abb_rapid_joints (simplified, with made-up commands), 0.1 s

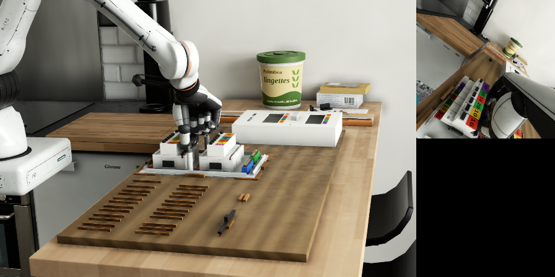R joints 2 23 107 26 69 -136, 556 117 60, 0 1 -100, 4 100 1, 2, tips 25 50 153, 26 81 155, 9 64 89, -14 61 80, -31 59 72. Torso joints 582. Base. Camera 1034 -1576 544, -24 94 -25, 97 24 -4
MoveAbsJ [2.1,23.1,107.5,26.2,69.1,-136.2], v10, fine, tool0;
g_MoveTo 1.7;
Set_thumb [25.3,49.6,153.2];
Set_index [26.1,81.4,154.7];
Set_middle [9.4,63.9,88.7];
Set_ring [-14.2,60.7,79.6];
Set_little [-30.9,59.0,72.4];
Set_torso [582.3];
Set_base [0.0,0.0,0.0];

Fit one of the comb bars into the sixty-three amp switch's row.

MoveAbsJ [2.0,24.6,108.0,27.4,67.4,-137.2], v80, fine, tool0;
g_MoveTo 0.1;
Set_thumb [26.3,59.4,150.5];
Set_index [27.4,72.4,151.5];
Set_middle [9.4,63.6,89.0];
Set_ring [-14.9,60.5,79.5];
Set_little [-30.3,58.8,73.0];
Set_torso [581.3];
Set_base [-0.1,0.0,0.0];
